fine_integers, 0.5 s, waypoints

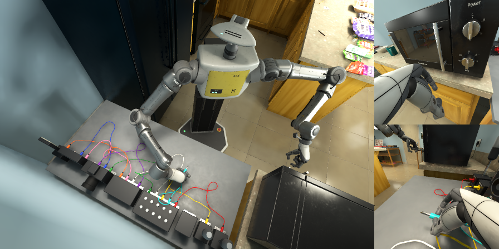R 515 -249 79, -42 27 -87, 60 80 -5, 0, tips 19 43 122, 19 65 122, 7 49 68, -11 46 60. L 513 402 162, 10 -36 -93, -97 -26 0, 10, tips 17 -32 123, 18 -70 124, 7 -47 81, -11 -43 71. Base. Camera 795 -294 1229, -47 7 -88, 7 100 4
51546,-24938,7851,-8494,-24914,-1637,0,1854,4348,12165,1861,6528,12241,725,4859,6769,-1081,4631,6006,51316,40226,16218,22820,-17487,4464,1035,1653,-3164,12251,1785,-6984,12381,689,-4653,8055,-1057,-4332,7121,0,0,0

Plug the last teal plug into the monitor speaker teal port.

55347,-23432,9648,-16621,-20793,-3485,0,2383,7947,9624,2790,2688,9286,727,4826,6788,-1079,4616,6036,51331,40234,16205,22827,-17483,4444,1072,1663,-3135,12251,1744,-6978,12371,685,-4657,8069,-1055,-4332,7131,-8,1,-1
